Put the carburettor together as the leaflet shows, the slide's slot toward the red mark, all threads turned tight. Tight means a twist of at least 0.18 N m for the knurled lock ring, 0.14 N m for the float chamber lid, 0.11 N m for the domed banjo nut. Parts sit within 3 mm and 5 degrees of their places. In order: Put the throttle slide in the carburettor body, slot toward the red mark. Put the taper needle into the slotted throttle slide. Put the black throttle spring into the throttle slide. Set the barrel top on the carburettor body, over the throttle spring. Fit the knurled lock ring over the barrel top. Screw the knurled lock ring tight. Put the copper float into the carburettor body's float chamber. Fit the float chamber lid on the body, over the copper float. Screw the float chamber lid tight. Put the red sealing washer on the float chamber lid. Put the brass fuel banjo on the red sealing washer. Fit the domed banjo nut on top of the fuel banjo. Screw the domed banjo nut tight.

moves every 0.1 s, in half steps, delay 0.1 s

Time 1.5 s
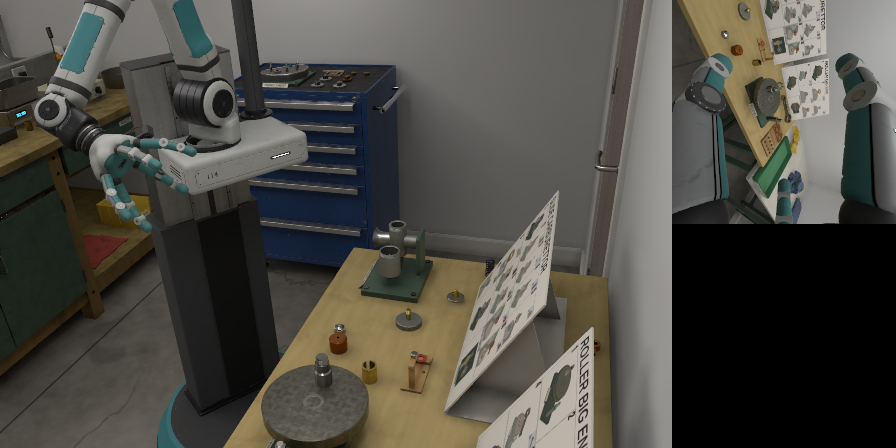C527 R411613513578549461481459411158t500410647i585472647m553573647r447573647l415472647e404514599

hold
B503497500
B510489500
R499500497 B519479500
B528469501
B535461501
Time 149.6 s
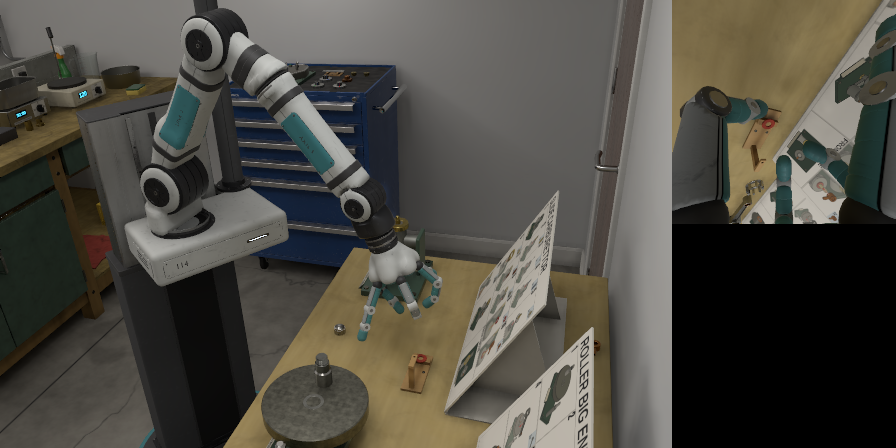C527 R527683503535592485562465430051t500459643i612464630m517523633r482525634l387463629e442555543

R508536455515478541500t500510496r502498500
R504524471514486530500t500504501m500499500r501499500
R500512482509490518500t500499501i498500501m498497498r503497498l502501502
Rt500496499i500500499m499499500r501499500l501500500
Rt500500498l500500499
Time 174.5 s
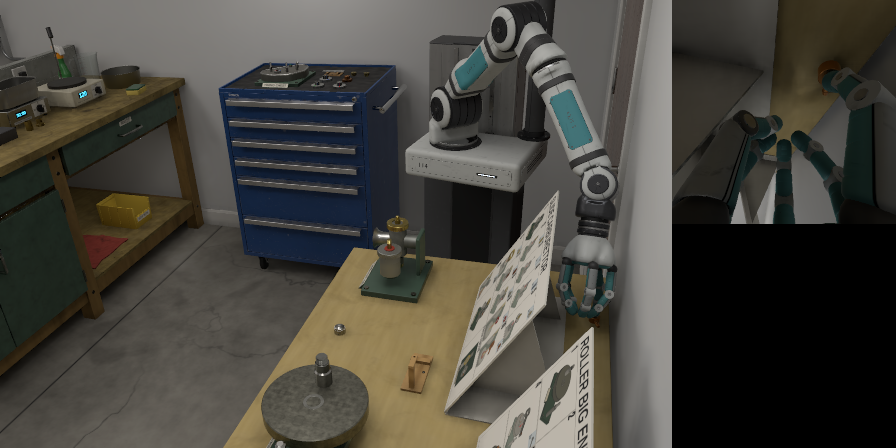C527 R612691508479586454547468418017t500484647i569478647m510513647r490513647l484495647e598569607

R514500543
R513498545
R509498543
R506498541i501499500
R501500541
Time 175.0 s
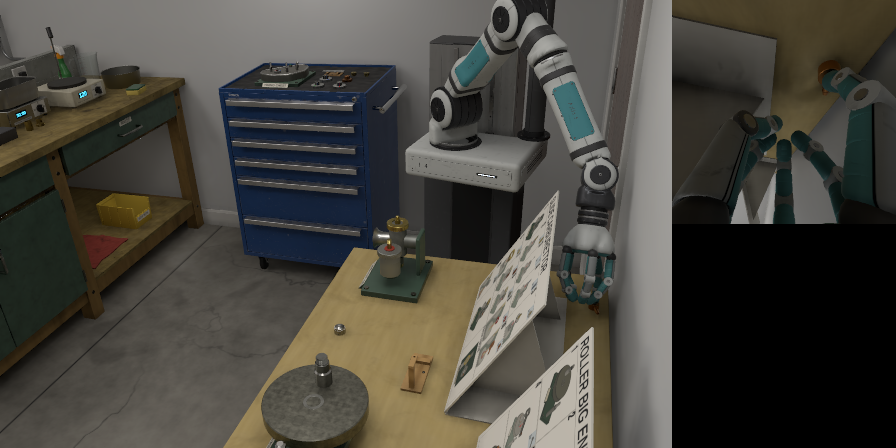C527 R615691518479586454547468418017t500484647i569478647m510513647r490513647l484495647e599564613

R497498541
R493498539
R492500537
R490500536
R489498535
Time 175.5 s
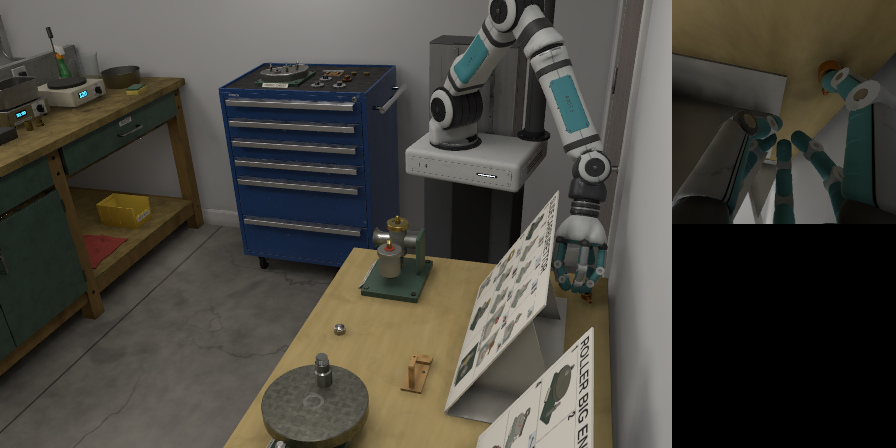C527 R615691529478586454547468418017t500484647i569478647m510513647r490513647l484495647e598560618

R489498530i501499500
R492500525
R495500518
hold
hold
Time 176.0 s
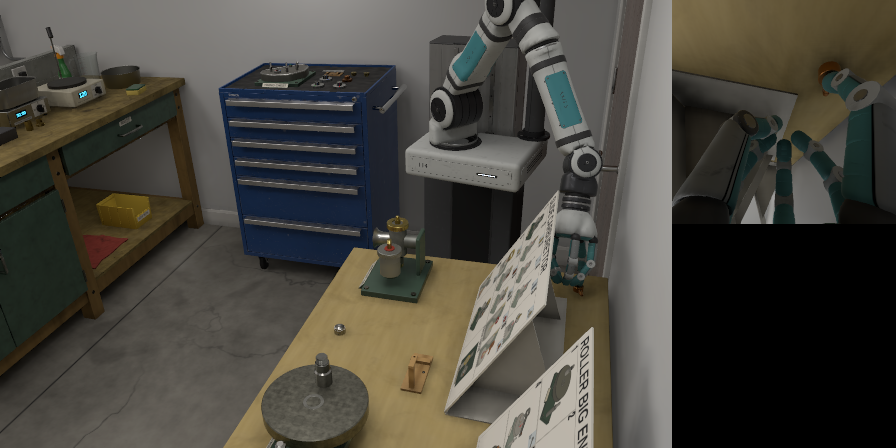C527 R613691536479586454547468418017t500484647i569479648m510513647r490513647l484495647e597558622

R499496502t500498500i496500501m501502500r499502500l498499500
R500482504t500491500i446516496m505507500r495507500l492497500
R501470507503496499500i447516496
R508474511511488501500i464511497
R513488514521478502500i491503498m502503500r498503500l497499500
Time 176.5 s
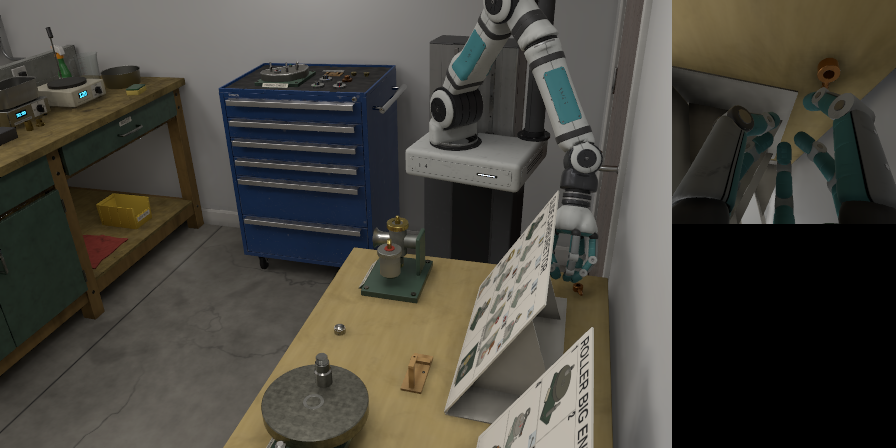C527 R613688537479587455548469418029t500477647i533489648m513518647r487518647l479493647e596556624

R519502512528470503500
R517508511529468501500
R516510513530466500500
R518510514528464499500i501500500
R519510512526464498500
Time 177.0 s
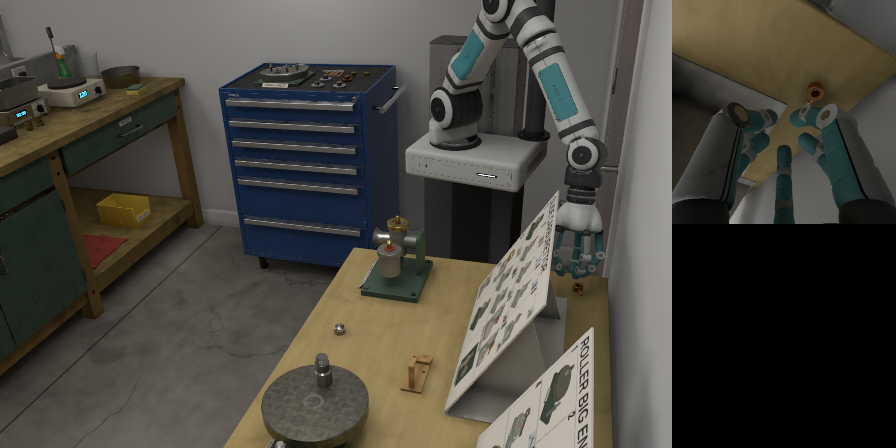C527 R618689540487595472568488428035t500475647i523492646m515521647r485521647l476492647e595556623

R518510514527464496500
R516510513526464493500
R517510511524466492500
R514508512520472492500
R511506510514478494500
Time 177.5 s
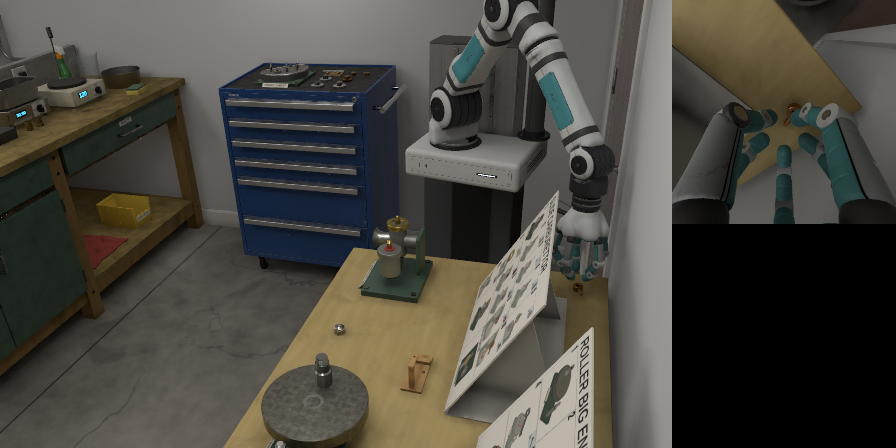C527 R623692544497600493588499452035t500475647i524492646m515521647r485521647l476492647e596560617

R503502506506488497500
R501498503503496499500
R499496502
R499498502
R499502502
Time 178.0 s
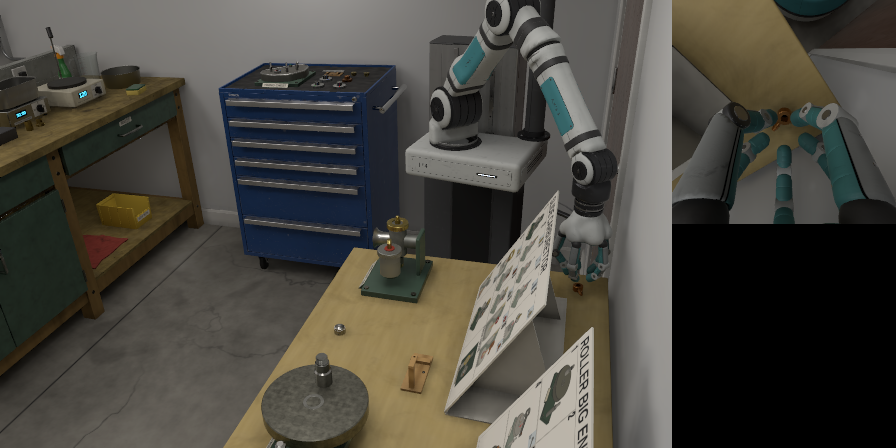C527 R625693545500600500592500462035t500475647i524492646m515521647r485521647l476492647e596562615

R499520502500498500500
R501538503500496500500
R500544504
R498536504
R498520504
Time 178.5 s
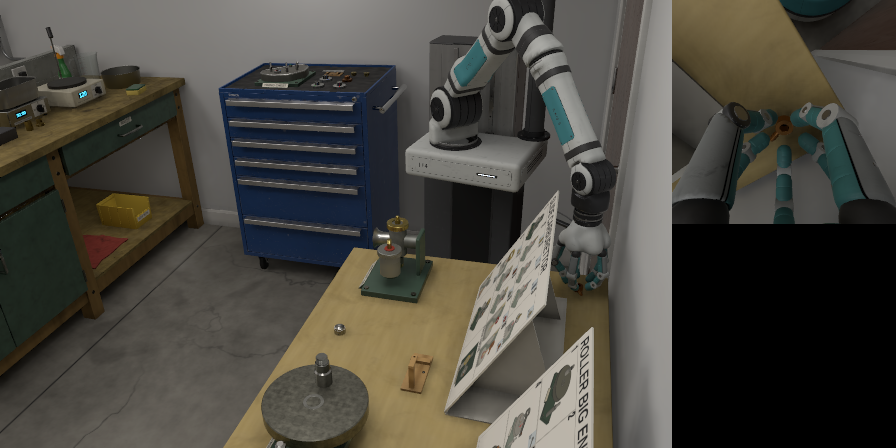C527 R625700545500600500593500463035t500475647i524492646m515521647r485521647l476492647e597565612

hold
hold
Rt500503500i499500500m499498500r501498500l502501500
Rt500506500i495501500m497495500r503495500l505502500
Ri492502500m495492500r505493500l508503500
Rt500506500m497495500r503495500l505502500
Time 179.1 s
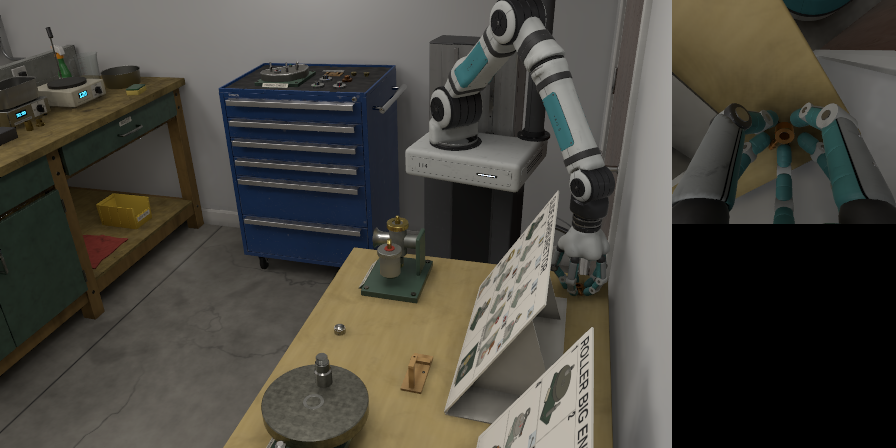C527 R625703545500600500593500463033t500476647i524492646m514520647r486520647l477492647e598566610

Rt500506500i495502500m496495500r504495500l506502500
Rt500502499i499501499m499498499r501498499l502501499
Rt500503498i495502497m496495497r504495497l506502497
Rt500506496i491503495m494491494r506491494l509503494
R499496502m494492495r505492495
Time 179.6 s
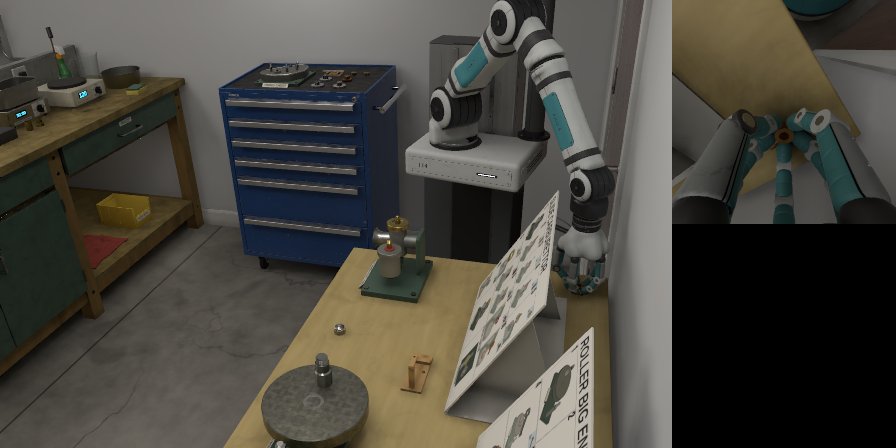C527 R625703545500600500593500463019t500482647i517494646m510514647r490514647l483494647e598566610

R499478502i492502496l508503496
R497454505l507503496
R484430526498502499500m495493495r504494496
R471414548500504500500
R457410566500506500500
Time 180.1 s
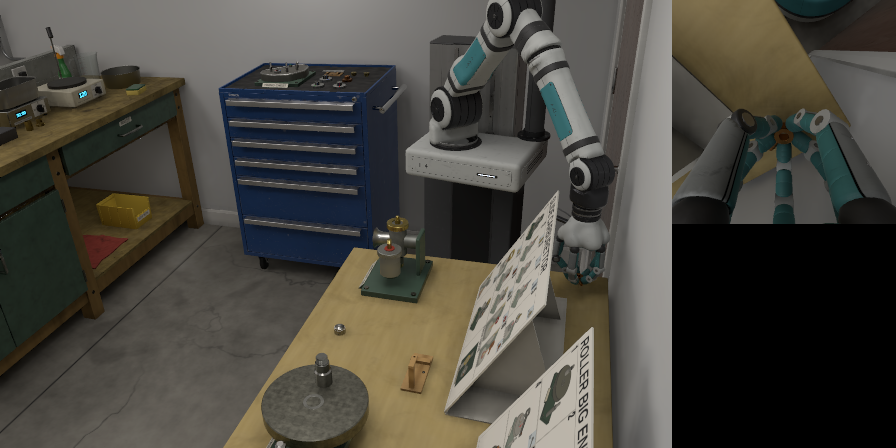C527 R624694547500600500593500463017t500483646i516494646m510513646r491513646l484495646e595561616

R444414572500506500500
R427420566500506500500
R411428558502508501500
R399436547502508501500
R392440539502508501500
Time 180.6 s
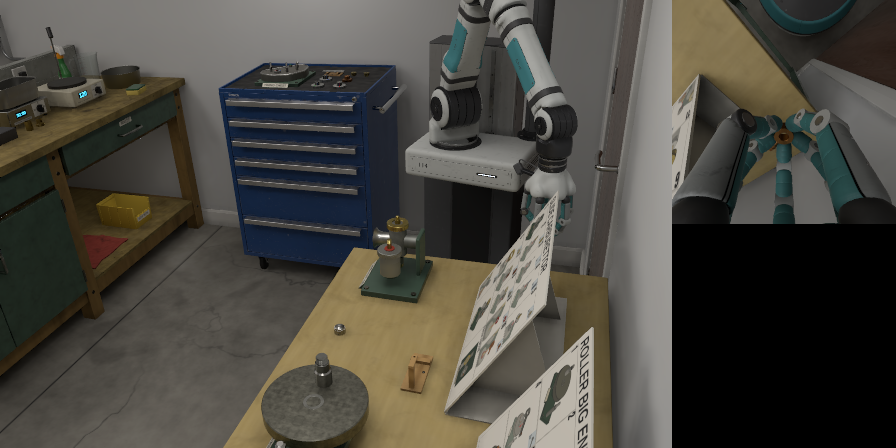C527 R609674562501600499591499458017t500483646i516494646m510513646r491513646l484495646e583546640

R388444534502506501500
R384450528502506501500
R380460514501506503500m496493496
R374470500501508503500
R372482485501508503500
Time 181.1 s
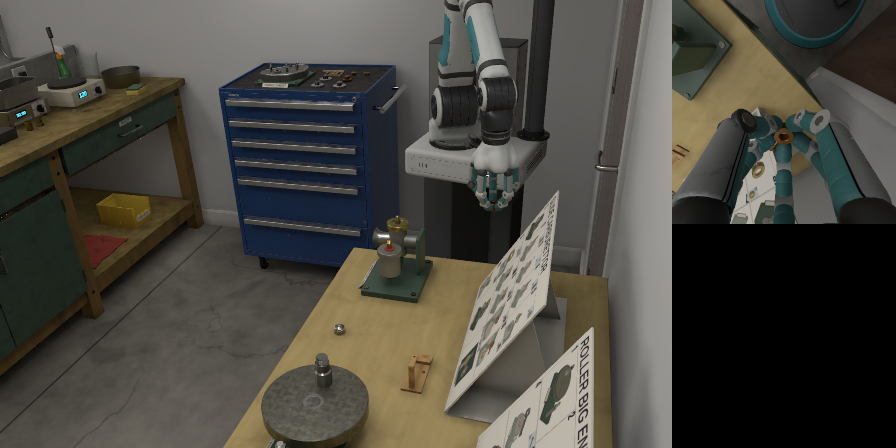C527 R577659571501600499587499452017t500483646i516494646m510513646r491513646l484495646e575543658

R373492475501506503500
R372498469502506501500
R371500467500506500500
R372500465499506502500
R377502468499506502500
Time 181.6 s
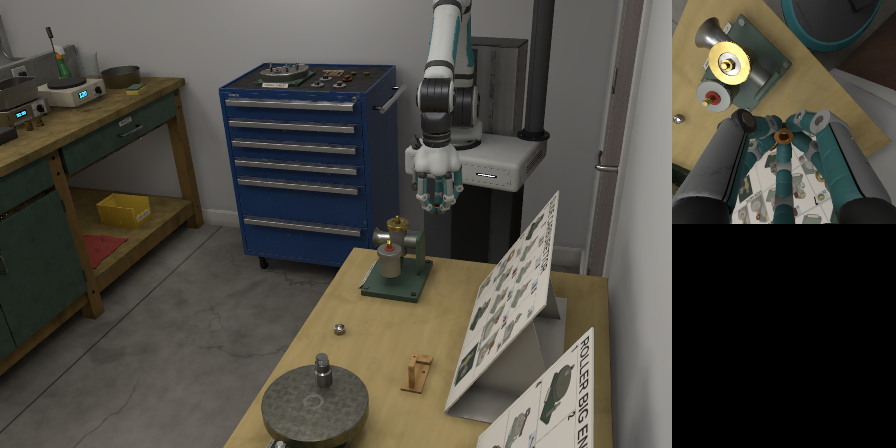C527 R544657565501600500584499446017t500483646i516494646m510513646r491513646l484495646e569544650

R390520472499506502500
R410538478
R446546487501502503500
R477542497
R495526502
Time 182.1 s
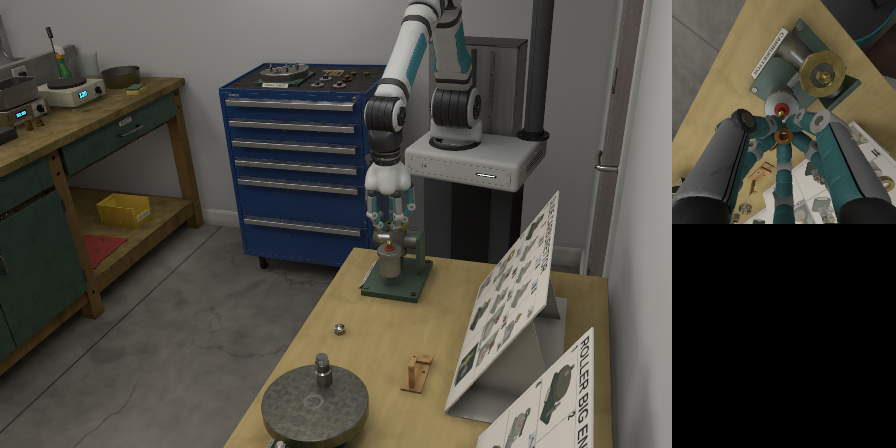C527 R519663558501600500582499443017t500483646i516494646m510513646r491513646l484495646e559549636

hold
hold
hold
R501504503498504499500
R503512504500506500500
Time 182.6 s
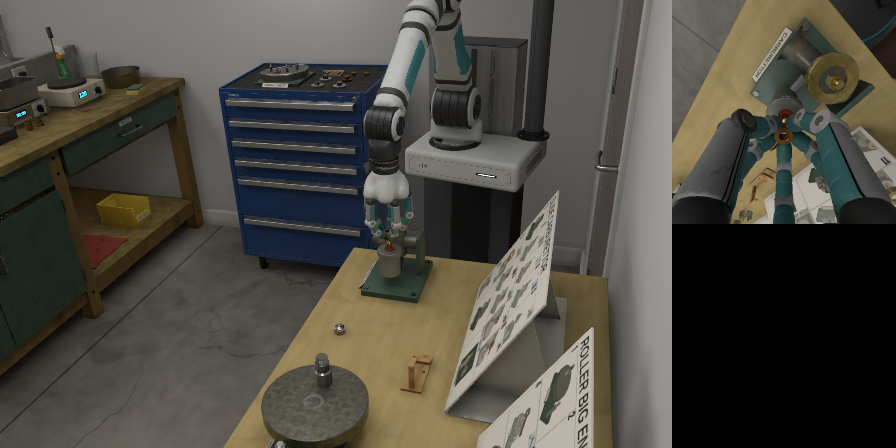C527 R518667558500600500582500442017t500483646i516494646m510513646r491513646l484495646e558550634

R503518504500504500500
R501522503
R501524503
R501524503
R499514502
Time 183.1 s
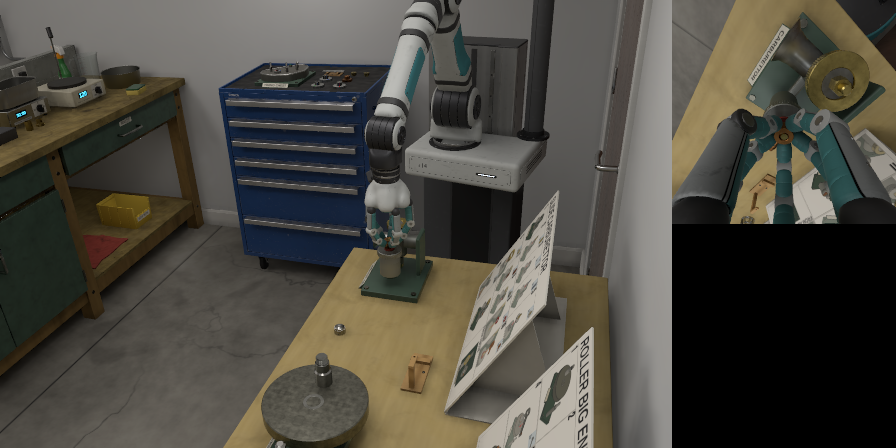C527 R519673558501600500580500440017t500483646i516494646m510513646r491513646l484495646e557551632

R498504504
Ri492502496m497493497r503493497
hold
hold
hold
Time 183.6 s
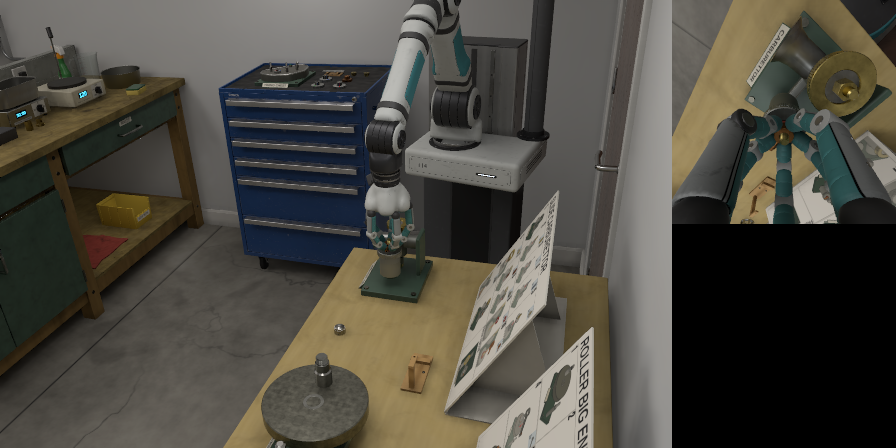C527 R519674558500600500580500440017t500483646i516494646m510513646r491513646l484495646e556552631

hold
hold
R500498504
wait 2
Rt500504498i494501497m497494497r502495497l505502498
Rt500501499i498500499m499498499r501498499l502501499
Rt500499500i501500500m500501500r500501500l499500500
Rm501501500
Rt500499500i501500500r499501500
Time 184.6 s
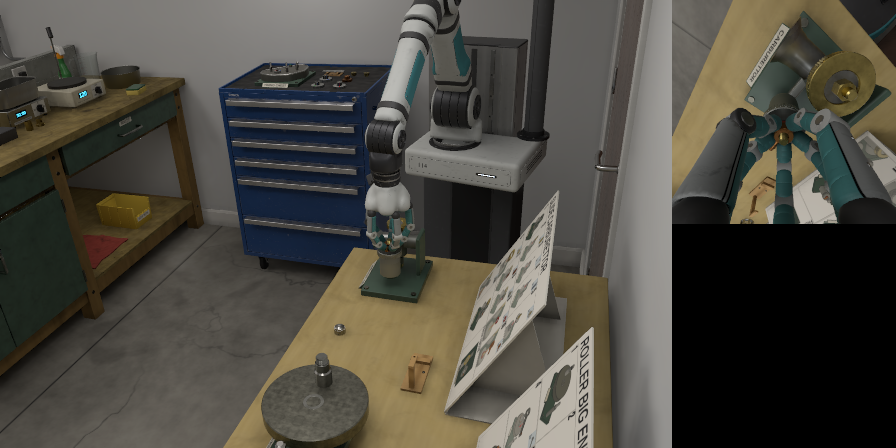C527 R519674558501600500580500440019t500482646i517494646m510514647r490514647l483494646e556551631

Rt500499500m501501500l499500500
Rt500498500i501499500r499501500
Rt500499500l499499500
hold
Rm501501500r499501500l499500500
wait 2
R501476503t500497500i503500500m502503500r498502500l498499500
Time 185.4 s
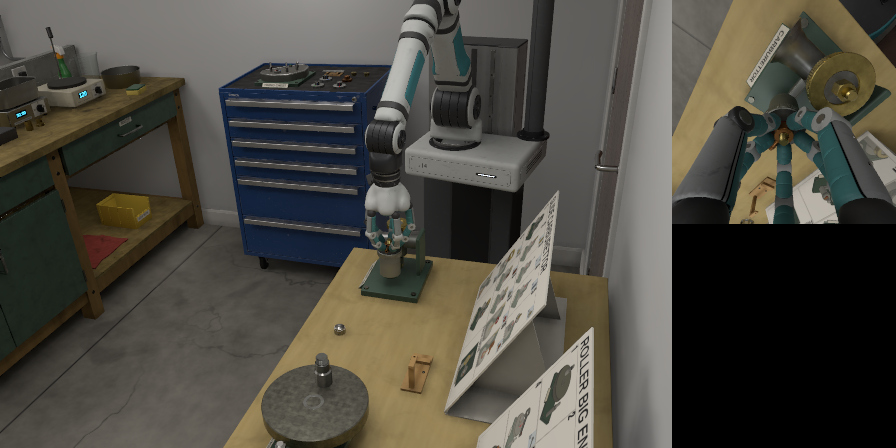C527 R519674558500600500580500440023t500480647i518493646m512515647r489516647l481494646e556551631

R499452502t500493500i507498500m504506500r496505500l494498500
R497420501496498503500r496505500l494498500
R495404497490492506500
R489434487477480515500l497499500
R480482478465468524500
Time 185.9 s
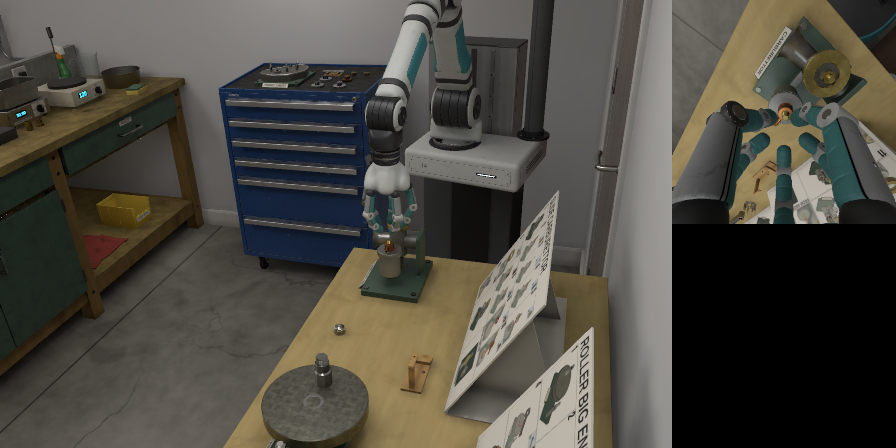C527 R519660558498600497582499442037t500473647i525492646m516521647r485521647l476492646e561548639

R475514474459462531500
R473524470459460535500
R466536462468450540500
R458544451482442543500
R450550440502436539500
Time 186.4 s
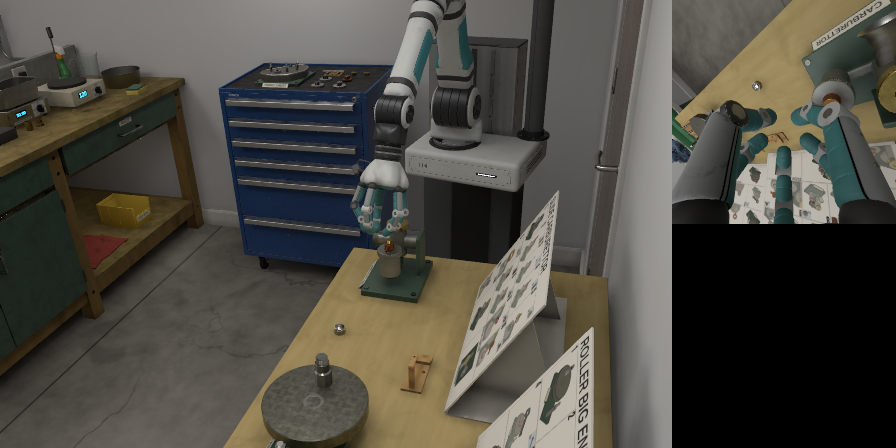C527 R511661549479590461596511474038t500473647i525491646m516522647r484522647l474492646e563545645

R446552436518432534500
R445558433525432529500
R446560434531436523500
R453560444537450506500
R460558452540468492500
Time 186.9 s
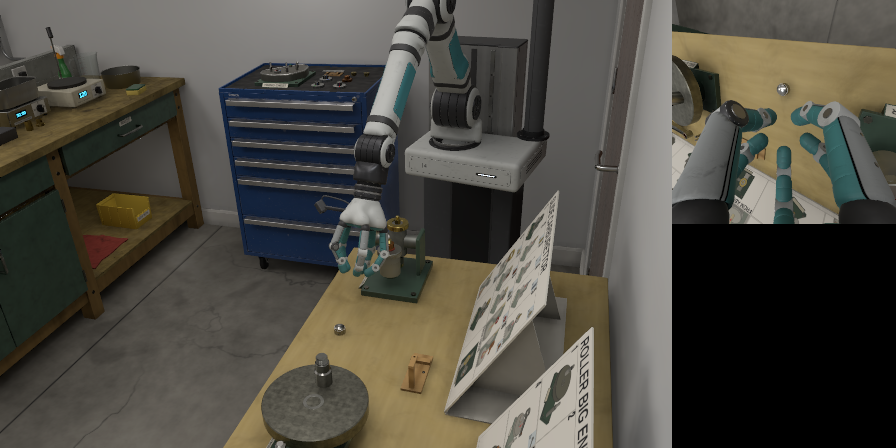C527 R498676531479590462586536536038t500473647i525491646m516522647r484522647l474492646e551557624

R467554460540480485500
R472548467539486482500
R477540475533490484500
R485530481524492488500
R492516489514496491500
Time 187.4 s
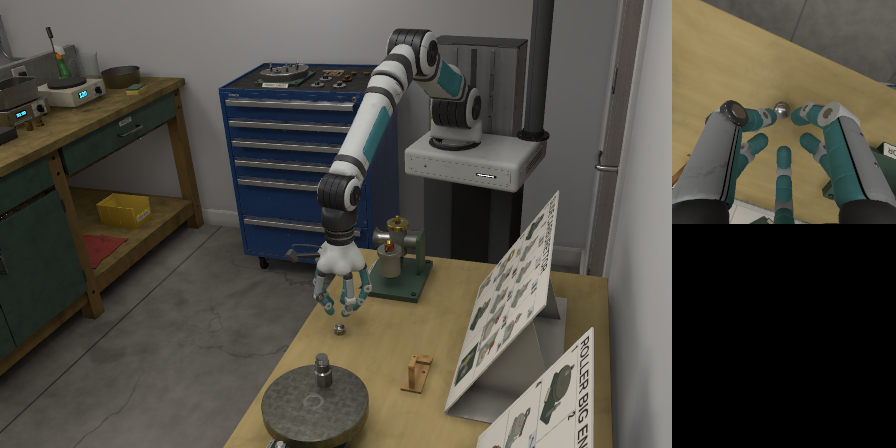C527 R489691521496600494578507562038t500473647i525491646m516522647r484522647l474492646e537581603

hold
hold
hold
R499498502500500500500
hold
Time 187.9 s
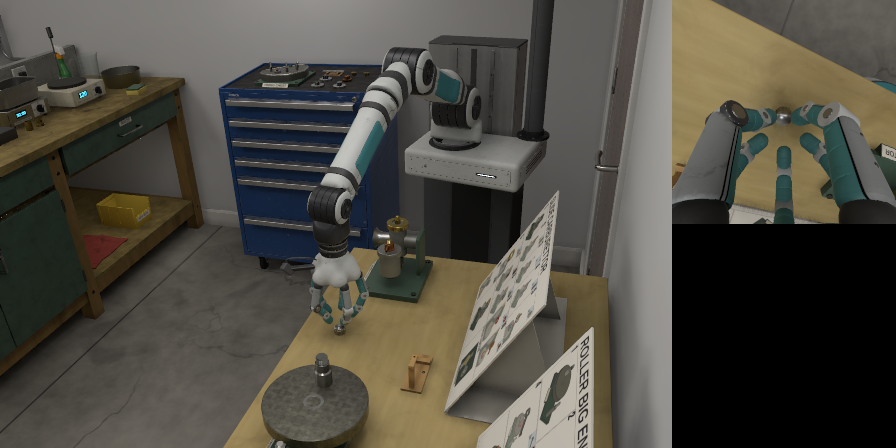C527 R489693520500600500577500563038t500473647i525491646m516522647r484522647l474492646e535588600

hold
R499512502
R499524502
R499532502
R499530502
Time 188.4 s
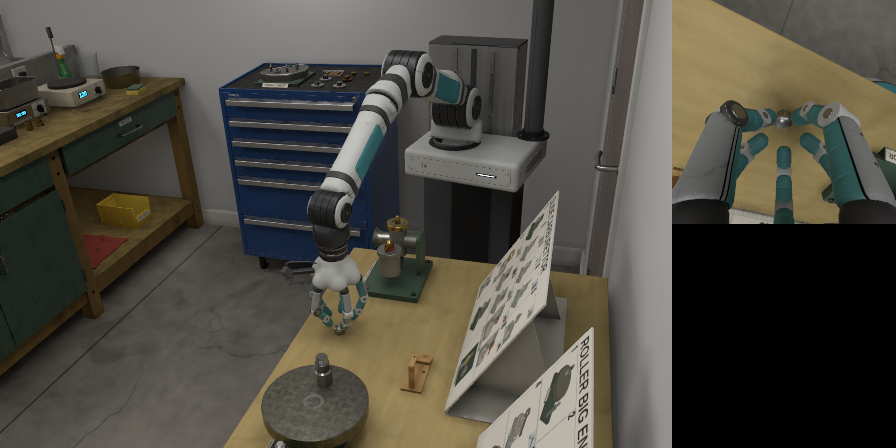C527 R488696519500600500577500563038t500473647i525491646m516522647r484522647l474492646e535589599

R499528502
R499522502
R501510503
R500502504
hold
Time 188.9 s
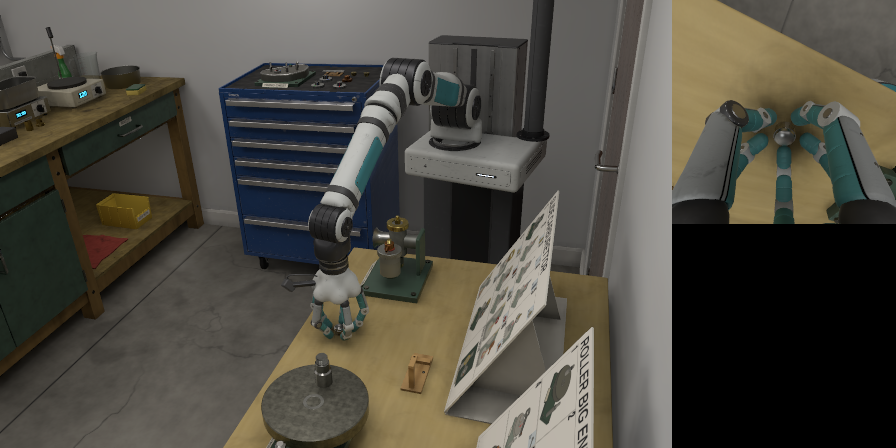C527 R488703519500600500577500563038t500473647i525491646m516522647r484522647l474492646e534593597

hold
Rt500503500i498501500m498497500r502497500l503501500
Rt500507500i494502500m496494500r504494500l506502500
Rt500510500i491503500m494492500r506492500l509503500
Rt500505500i496502500m497496500r503496500l504502500
Rt500505500i496502500m497496500r503496500l505502500
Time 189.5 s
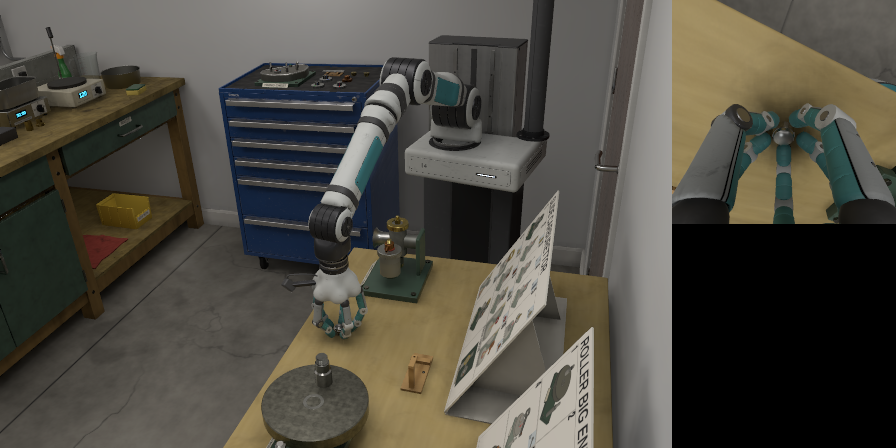C527 R488703519500600500577500563029t500478647i522492646m514518647r486518647l478493647e534593598

Rt500502499i498501499m498498498r502497498l502501499
Rt500505497i494502497m495494496r505493496l506502497
Rt500508495i490503494m493490493r507490493l510503494
R501490503t500509495i490503494m492490493r508490493l511503494
R501470503l510503495
R508444511500498500500t500508496m493491494
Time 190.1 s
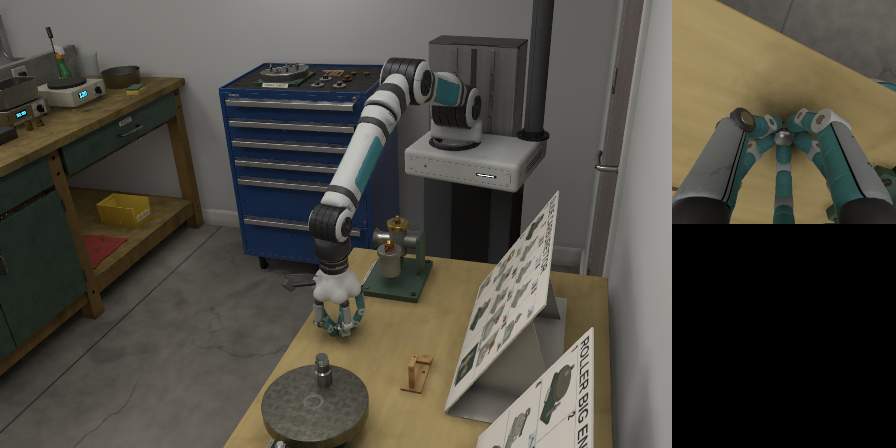C527 R488702519500600500577500563020t500482646i517495645m511514646r489515646l483495646e534593598

R523424530500494500500i491503496
R537414551500490500500
R549412566500488500500
R554414573500488500500
R556416574500488500500
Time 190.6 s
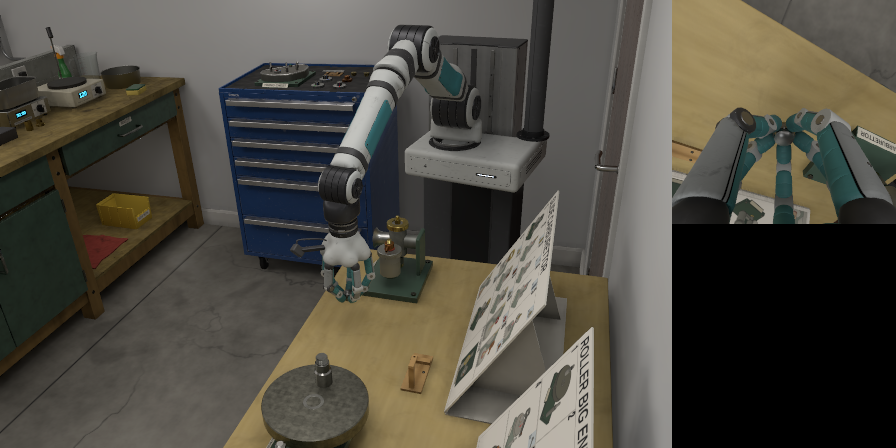C527 R496684528500600500573500568020t500482646i517494646m511514646r489514646l483495646e541574608

R557424577501488498500
R557434577501490498500
R557454577501492498500
R554480573503494499500
R546502562503496499500
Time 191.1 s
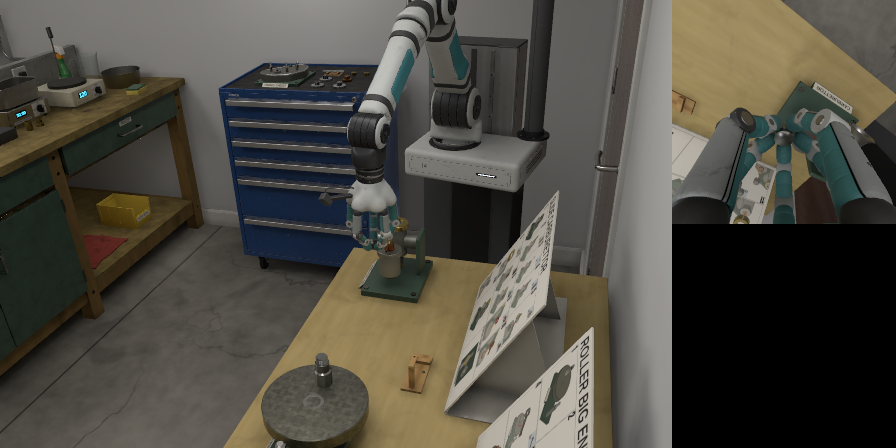C527 R511666548500600499566501575020t500482646i517494646m511514646r489514646l483495646e554554628

R533512544
R519510528i491503495m492492495r507490494
R509504514
hold
hold
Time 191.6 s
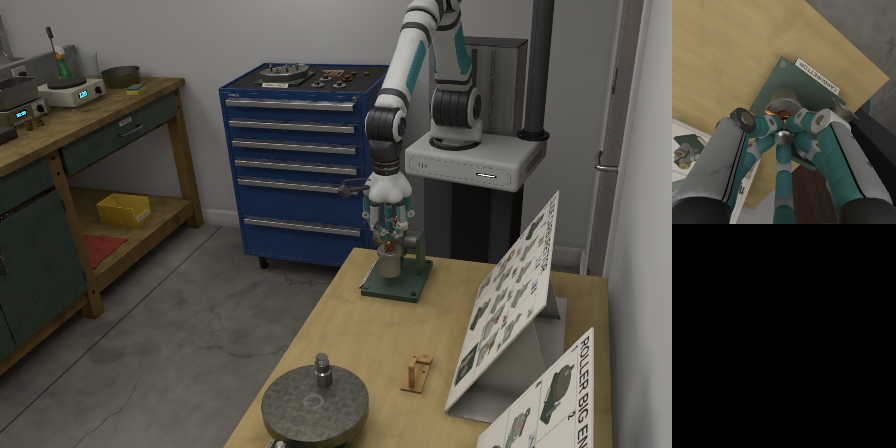C527 R519668558500600500565500576020t500482646i517495646m511514646r489514646l483495646e558550635

hold
R498500504
R498504504
R498506504
R499506502
R499506502
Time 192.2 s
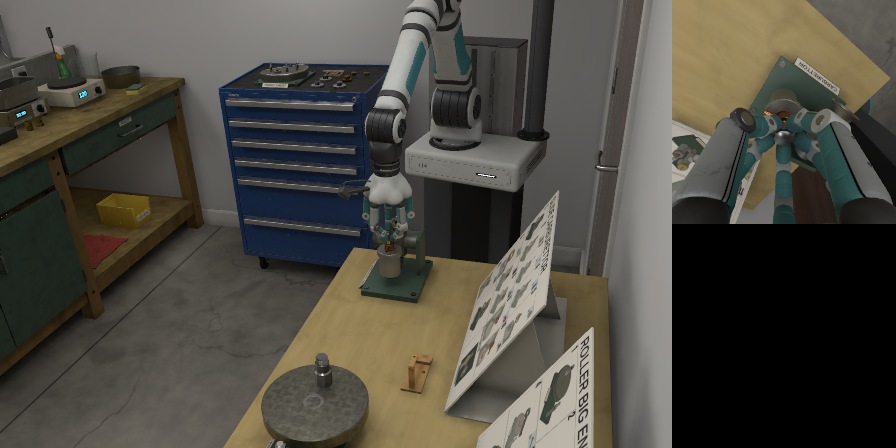C527 R519669558500600500565500576020t500482646i517495645m511514646r489514646l483494646e558550634

R499506502
R499506502
R499506502
R500504504
R499498502
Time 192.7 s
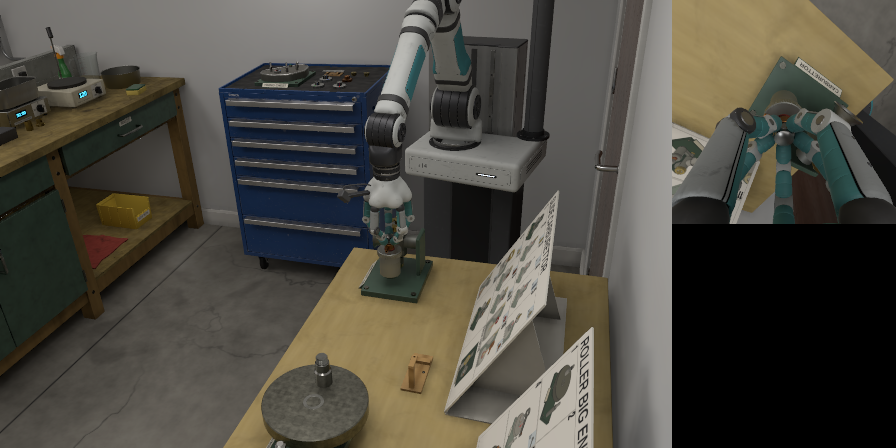C527 R519671558500600500565500576020t500482646i517495645m511515646r489514646l483495646e557551633

R499498502
hold
hold
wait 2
R500498504500544500500
R500498504500586500500
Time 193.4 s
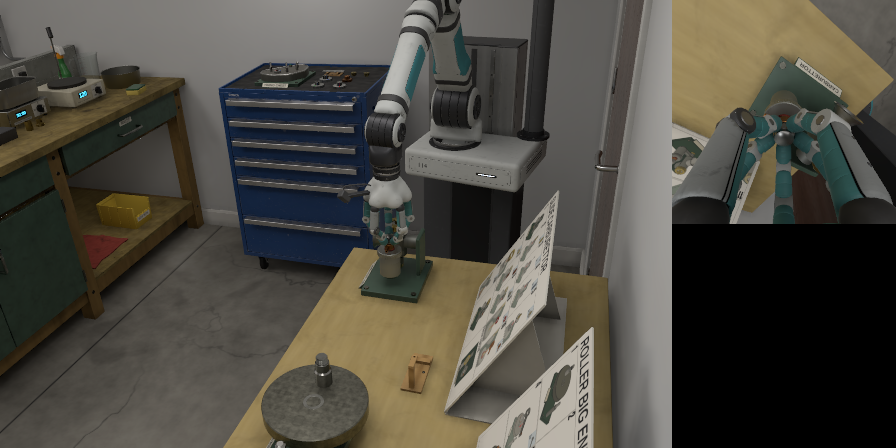C527 R519671558500600500567500574020t500482646i517495645m511515646r489514646l483495646e557551633

R500498504500604500500
R500498504500606500500
R500498504500606500500
R500498504500606500500
R501500503500606500500
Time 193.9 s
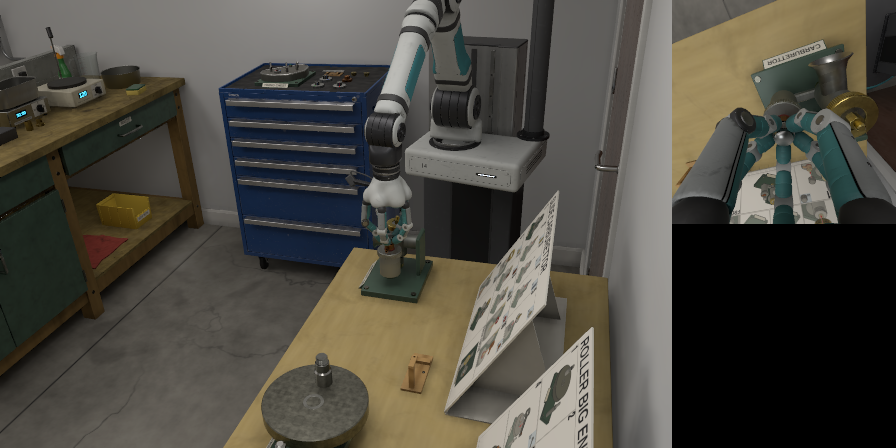C527 R519671558500600500599500487020t500482646i517495645m511514646r489514646l483495646e557550633

R501500503500606500500
R500498504500606500500
R501498503500606500500i492502496m492491494r508491494
R501500503500606500500
R501500503500606500500
